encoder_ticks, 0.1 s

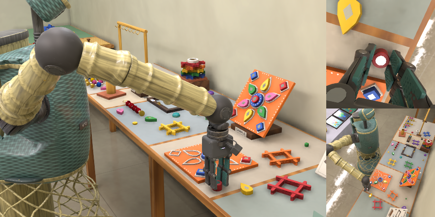R joints 131 30 38 100 124 61 88, 768 -181 833, 0 0 -100, -68 -73 0, 29. Torso joints 454. Base. Camera 1026 -1325 1487, -33 88 -34, 94 34 -3
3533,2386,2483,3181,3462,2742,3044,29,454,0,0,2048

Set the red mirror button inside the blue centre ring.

3534,2386,2483,3180,3462,2744,3043,23,454,0,0,2048
